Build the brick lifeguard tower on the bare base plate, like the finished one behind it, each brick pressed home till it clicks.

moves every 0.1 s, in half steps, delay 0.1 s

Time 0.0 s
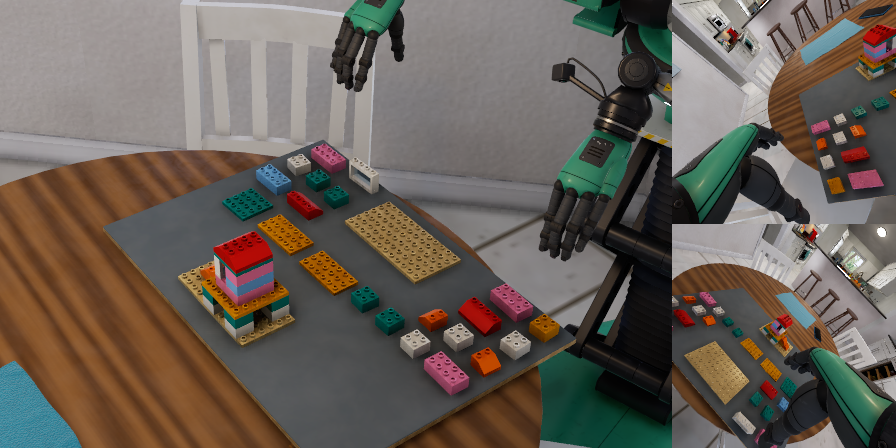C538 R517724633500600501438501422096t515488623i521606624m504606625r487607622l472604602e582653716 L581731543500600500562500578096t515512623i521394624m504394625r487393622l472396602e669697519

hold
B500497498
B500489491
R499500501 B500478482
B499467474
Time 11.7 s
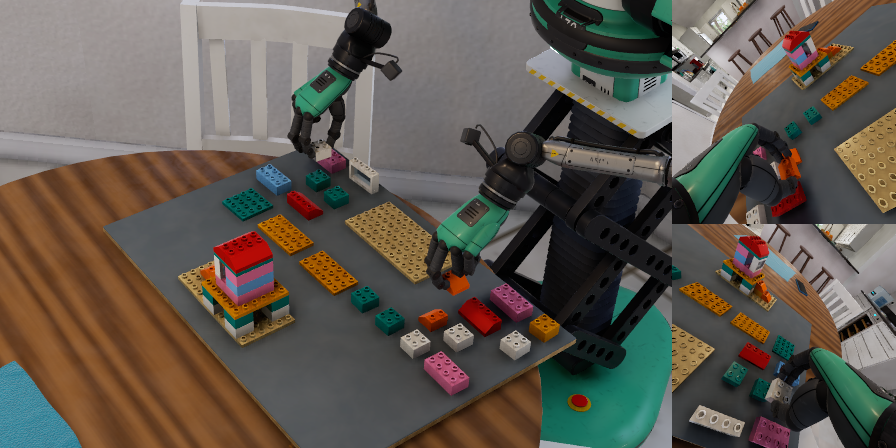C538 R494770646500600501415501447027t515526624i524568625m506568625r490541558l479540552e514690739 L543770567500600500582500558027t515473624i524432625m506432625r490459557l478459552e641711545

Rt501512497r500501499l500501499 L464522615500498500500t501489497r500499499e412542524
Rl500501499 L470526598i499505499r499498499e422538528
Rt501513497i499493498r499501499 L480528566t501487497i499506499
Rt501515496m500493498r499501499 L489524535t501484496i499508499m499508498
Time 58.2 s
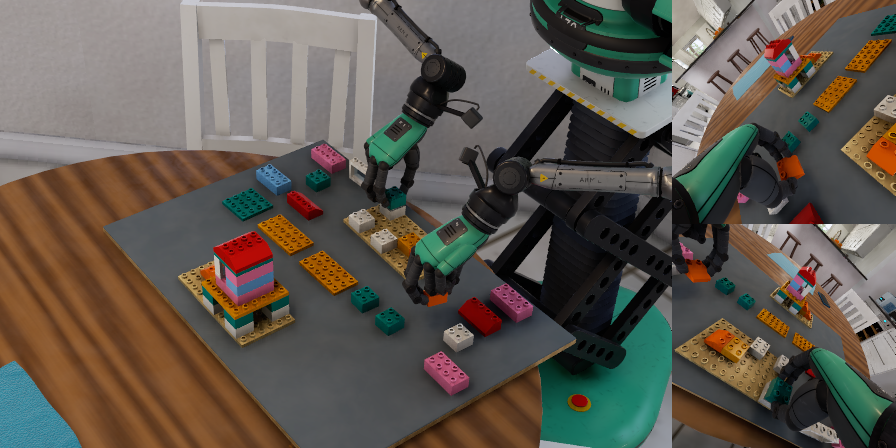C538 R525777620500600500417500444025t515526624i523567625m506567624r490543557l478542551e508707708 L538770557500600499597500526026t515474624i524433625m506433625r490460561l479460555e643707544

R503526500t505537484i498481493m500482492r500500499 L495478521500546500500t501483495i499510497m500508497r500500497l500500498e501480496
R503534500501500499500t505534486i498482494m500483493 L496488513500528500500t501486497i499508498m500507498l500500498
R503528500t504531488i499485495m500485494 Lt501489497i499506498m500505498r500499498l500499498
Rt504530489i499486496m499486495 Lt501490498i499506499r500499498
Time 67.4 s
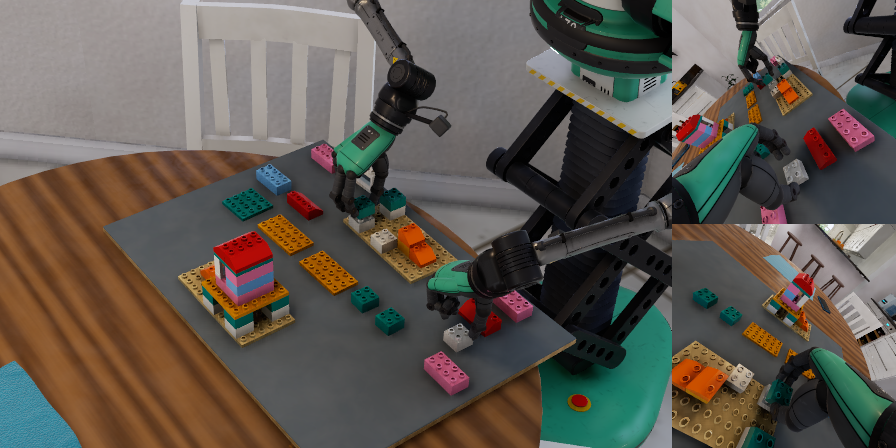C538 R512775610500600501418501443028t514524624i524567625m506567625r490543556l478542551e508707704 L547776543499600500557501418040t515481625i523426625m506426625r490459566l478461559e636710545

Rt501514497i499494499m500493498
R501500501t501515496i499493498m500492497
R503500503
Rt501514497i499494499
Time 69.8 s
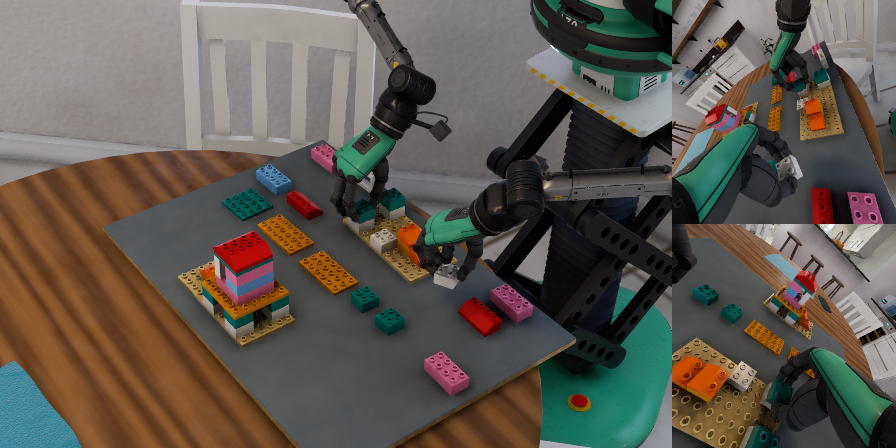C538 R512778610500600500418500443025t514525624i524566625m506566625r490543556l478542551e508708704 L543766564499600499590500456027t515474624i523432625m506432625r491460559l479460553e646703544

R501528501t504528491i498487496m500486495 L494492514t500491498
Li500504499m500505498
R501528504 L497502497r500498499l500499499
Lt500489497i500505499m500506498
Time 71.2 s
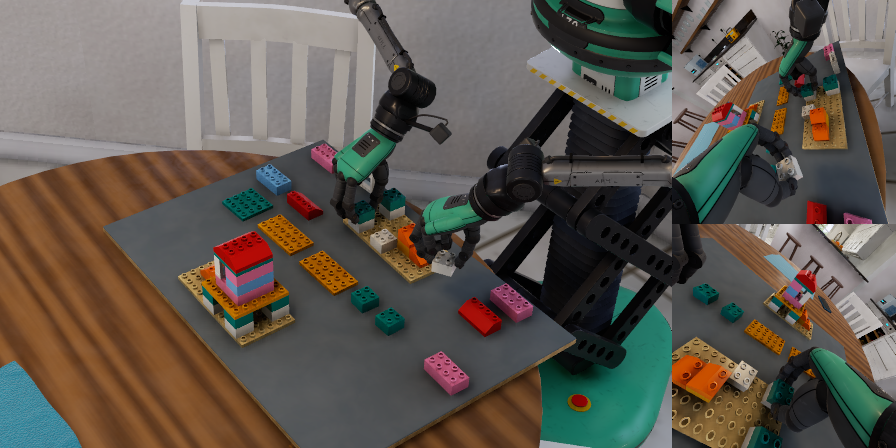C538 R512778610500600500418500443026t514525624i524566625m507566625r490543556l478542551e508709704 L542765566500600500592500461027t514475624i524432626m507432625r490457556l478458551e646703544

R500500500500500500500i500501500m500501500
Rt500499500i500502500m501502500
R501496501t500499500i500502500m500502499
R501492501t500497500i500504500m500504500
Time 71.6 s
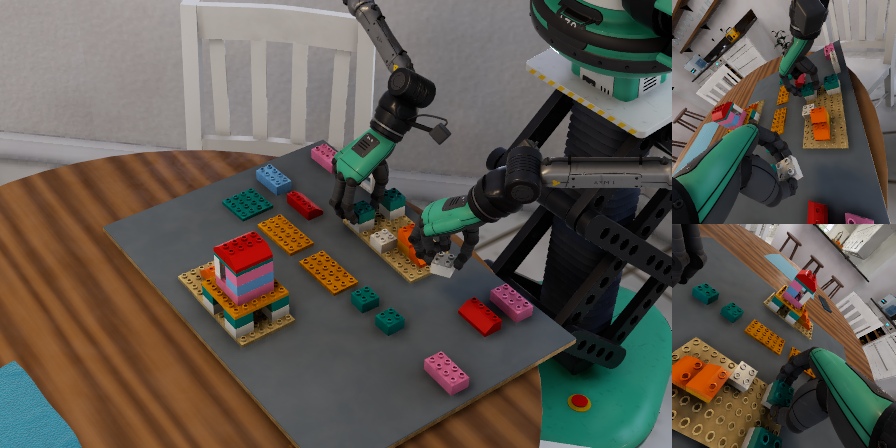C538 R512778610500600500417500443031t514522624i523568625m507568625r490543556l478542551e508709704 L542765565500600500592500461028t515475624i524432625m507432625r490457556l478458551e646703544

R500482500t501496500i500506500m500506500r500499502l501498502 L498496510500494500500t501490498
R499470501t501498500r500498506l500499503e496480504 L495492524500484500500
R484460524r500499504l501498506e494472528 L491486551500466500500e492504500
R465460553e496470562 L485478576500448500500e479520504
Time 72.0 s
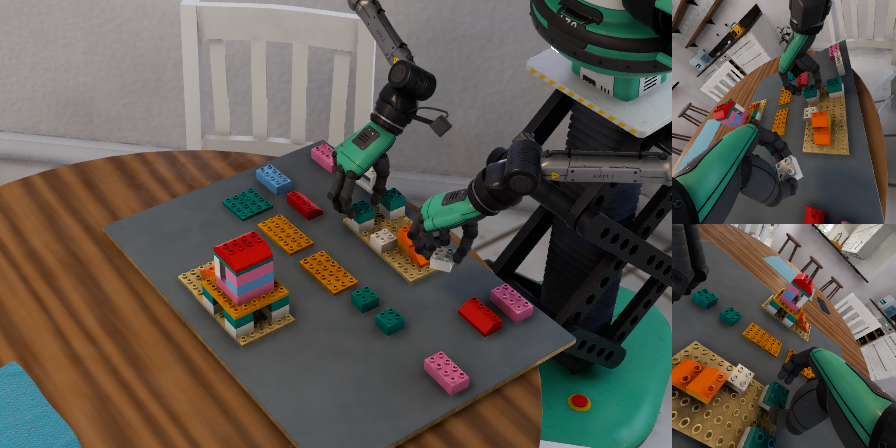C538 R511772611500600500418500443040t514519624i523574625m507574625r490541561l478540555e508705707 L541764570500600500596500472028t515475624i524432625m507432625r490457556l478458551e645703544

R446468580500498500500r500500502l500500503e503472592 L480476597500434500500e456540509
R435476594501498499500l500500502 L475476610500424500500e422548517
R429488605r500500502l500500502 L474490617500416500500e388554531
R426492608501498499500r500500502 L471510620500414503500e359560553
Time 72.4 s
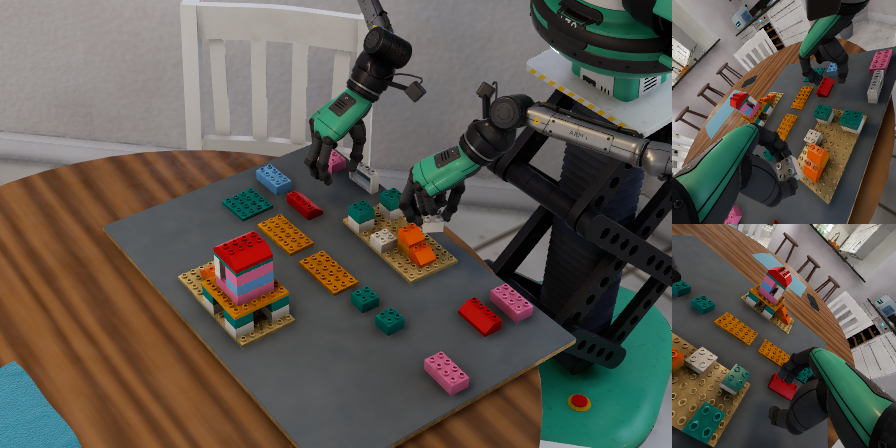C538 R498767630500600500418500443040t514519624i523574625m507574625r490541563l478539558e510700727 L537760591500600501597500523028t515475624i524432625m507432625r490457556l478458551e631712547

R429496605r500500502 L477540606500426503500e372564566
R435502599 L486574569499450501500e420560558
R448502581t501500500r500499501 L495586532499476499500e467546540
R464500555r500499501 L501572510500492500500e495530521
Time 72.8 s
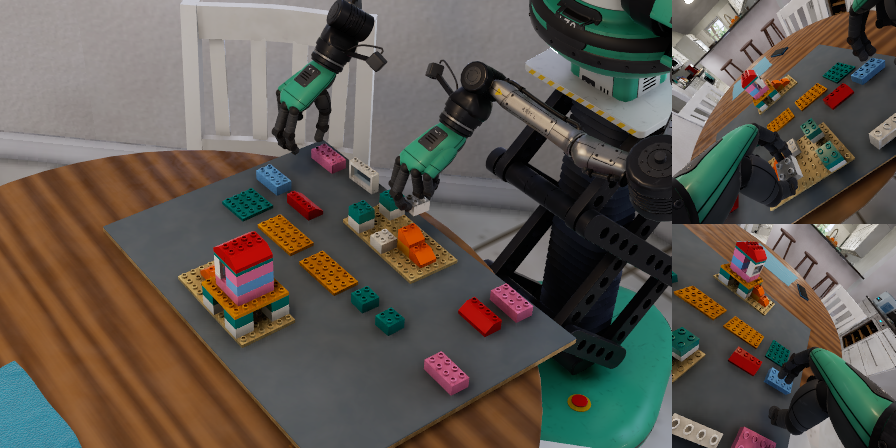C538 R485767650501600500419501442040t515519624i523574625m507574625r490541565l478539559e518696746 L533772607498600500582501557028t515475624i524432625m507432625r490457556l478458551e613723558

R480500528503498500500 L501544501500498500500
R491500511r500500501 L500518500
R497500503500500500500
hold
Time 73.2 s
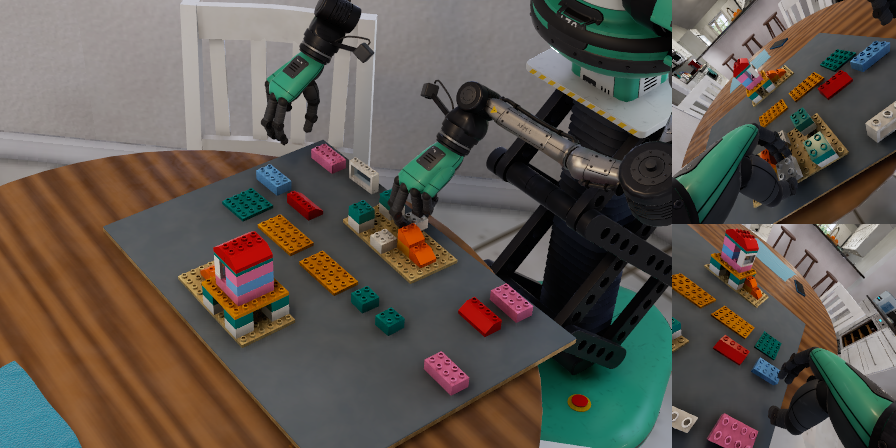C538 R482767653501600501419501441040t515519624i523574625m507574625r490540566l478539559e520696748 L533777607498600500581501558028t515475624i524432625m507432625r490457556l478458551e614726559

hold
L501500499
hold
L503500500
hold
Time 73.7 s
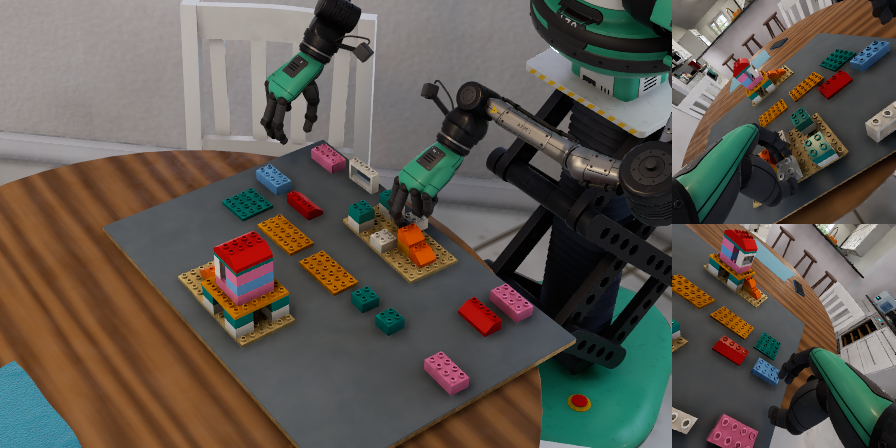C538 R482767653501600501419501442040t515519624i523574625m507574625r490540566l478539559e520696748 L533777607498600500581501558028t515475624i524432625m507432625r490457556l478458551e614726559

L501498501
hold
hold
L500504497500502500500
L499510496501504499500
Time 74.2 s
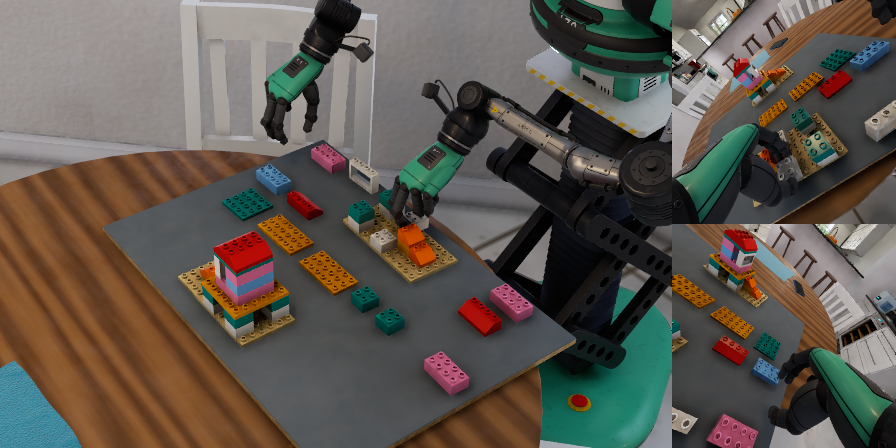C538 R482767653501600501419501442040t515519624i523574625m507574625r490540566l478539559e520696748 L533777607498600500582501558028t515475624i524432625m507432625r490457556l478458551e614726559

L499512496
L500508497
hold
L501502501
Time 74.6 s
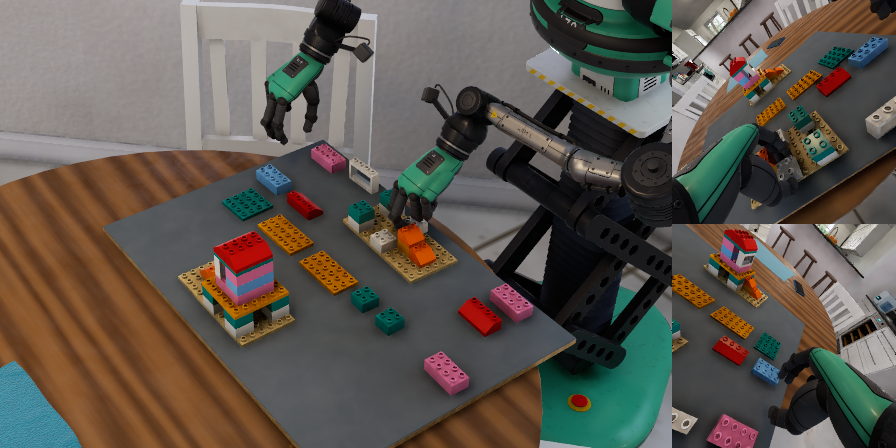C538 R482767653501600501419501442040t515519624i523574625m507574625r490540566l478539559e520696748 L533779606499600501582500557028t515475624i524432625m507432625r490457556l478458551e615726559

L500500503
L499500501
L499500499
L499500496m499505499
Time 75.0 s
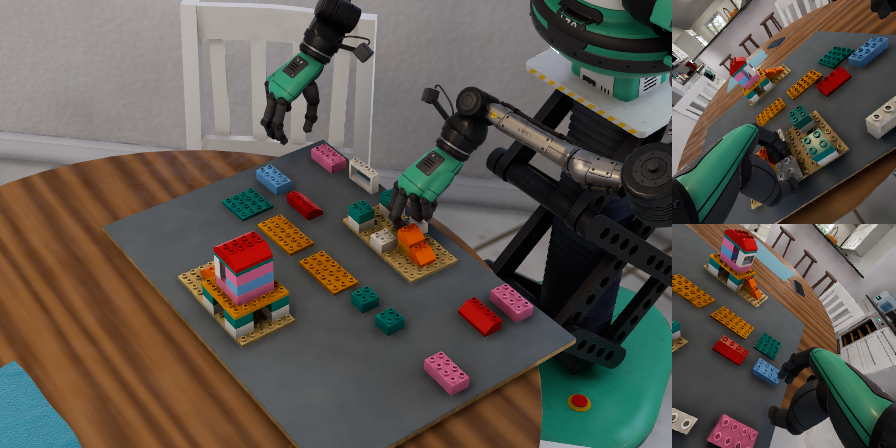C538 R482767653501600501419501442040t515519624i523574625m507574625r490540566l478539559e520696748 L533779606499600501582500557028t515475624i524432625m507432625r490457556l478458551e615726559

L501500496i500505499
R500500500 L503500497t501485496i500507498m499507498l500500501
L503502500t502474491i499512496m499512495r500500501
L504502501t503466487i498516495m499517493
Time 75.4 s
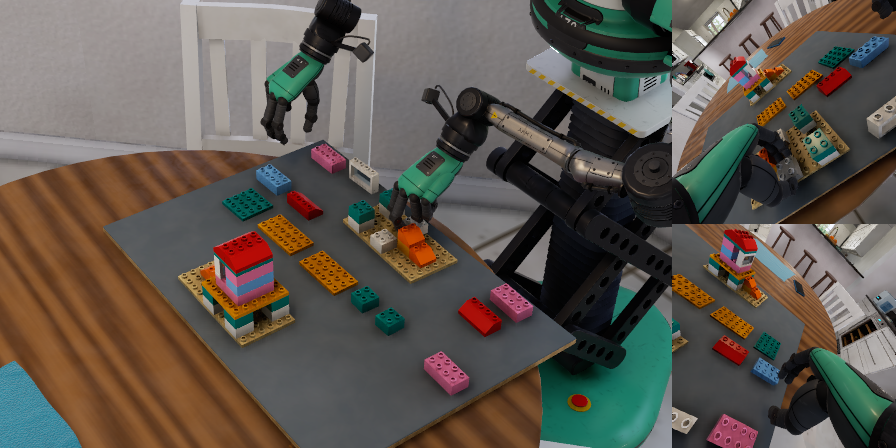C538 R482767653501600501419501442040t515519624i523574625m507574625r490540566l478539559e520696748 L533779606499600501583500557027t515474624i524433625m506432625r490457556l478458551e615726558

L501504501t503466487i498517495
L499508501t503465486i497518494m500519493r500500499
L500522500m500518493
L501534499t503467487i498516495m500516494
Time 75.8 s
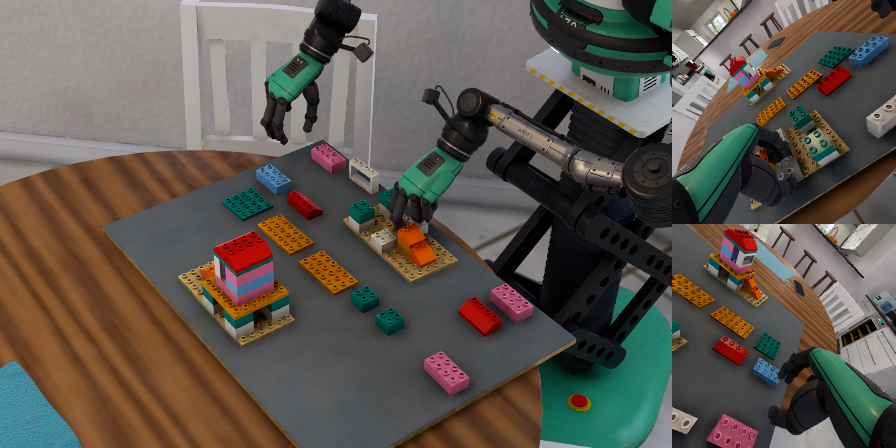C538 R483767653501600501419501442040t515519624i523574625m507574625r490540566l478539559e520696748 L533780606499600501582501557025t514474624i524433625m506433625r490457557l478458551e615727559

L501532499t503470488i498515495m500515494l500500499
Lt504471489i498513496
Lm499514495
Lt504467488i498515496m499515495
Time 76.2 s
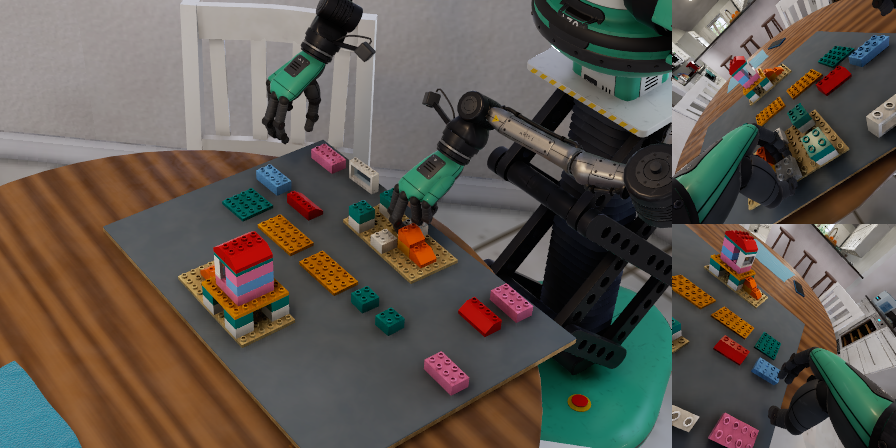C538 R483767654500600501419501442040t515519624i523574625m507574625r490540566l478539559e520696748 L533781606498600500582502557025t514474624i523434624m507434624r490457556l478458551e615727559

L503524500t503473491i499512497m499512496
L503512500499500499500t501490498i500504499m500504499
L501500499500500500500t500501500i500499500m501500500
L500500500t500502500i500499500m501499500
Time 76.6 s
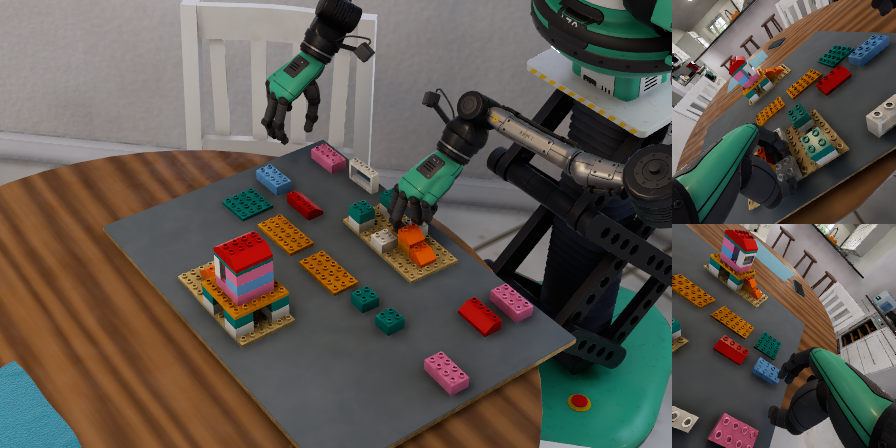C538 R482767653501600501419501442040t515519624i523574625m507574625r490540566l478539559e520696748 L533781606498600500582502557028t514476624i523433625m506433624r490457556l478458551e615727559

R500498497 L500498500t500502500i500499500m500499500
R506496486 L501496501t500501500i500498500m500498500
R512494469 L501490501t500504500i500495500m500495500r500501502l500501501e497490497
R522492437 L500480500i500495500m500494500r500503503l501503503e494486494
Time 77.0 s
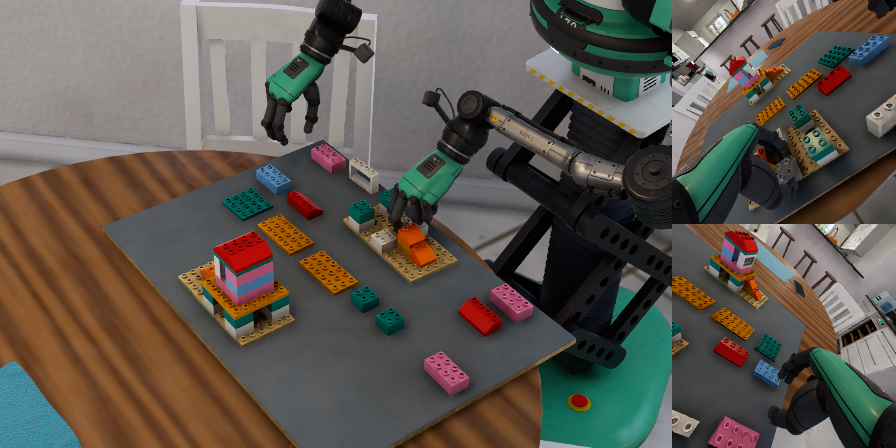C538 R483767651501600501419501442040t515519624i523574625m507574625r490540566l478539559e518696746 L533780606498600501582501557034t514479624i523430625m506430625r490458556l478459551e615727559

R533490407 L500464497t501502500r500502506l500501504
R542488385500502500500 L503440492m500498501l501501503
R543486375 L510420482r500500503l501500505
R546488369501502501500e464508371 L531422454r500500502
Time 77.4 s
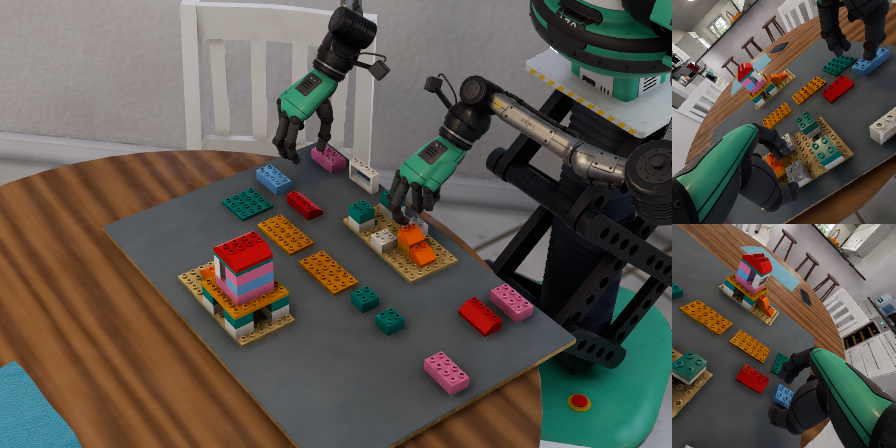C538 R491764629501600501418501442040t515519624i523574625m507574625r490540566l478539559e510699727 L534769605498600501582502557040t515481624i523427625m506426625r490460562l478461556e616722556

R545490368e476506365 L552442425t500500501i500499501r500500502l500500504
R545494368500502500500e490508363 L567468402r500500502l500500502
R546496366e504512366 L573486397500500497500r500500502
R546500369499502501500e517512365 L573500397r500500502
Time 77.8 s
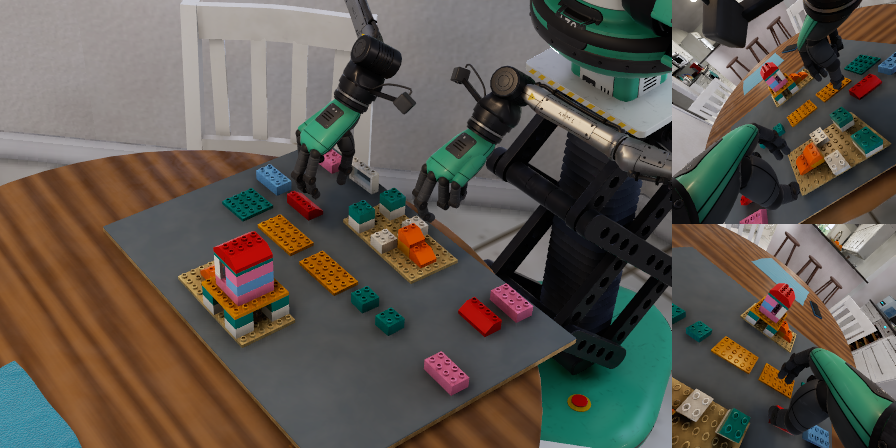C538 R500763602501600502418502443040t515519624i523574625m507574625r490540566l478539559e507700699 L546761587498600500583502556040t515481625i523425626m506426625r490460565l478461559e635714547

R543506369499502501500e529512366 L570506397
R543514369e543516369 L571512395499500499500
R543522372499502501500e556518374 L570516397
R537540392e563526392 L564518408
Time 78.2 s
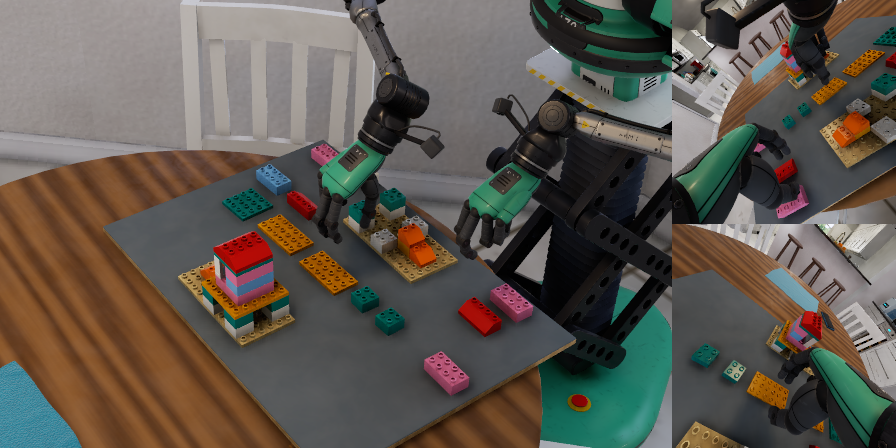C538 R509766575501600502417502445040t515519624i523574625m507574625r490540566l478539559e515703672 L561763565499600499583501556040t515481625i523426626m506426625r490460566l479461559e660705546

R528558417e561532416 L554516420
R514556454 L539510443
R503546483 L525510465
R496526499 L510504485
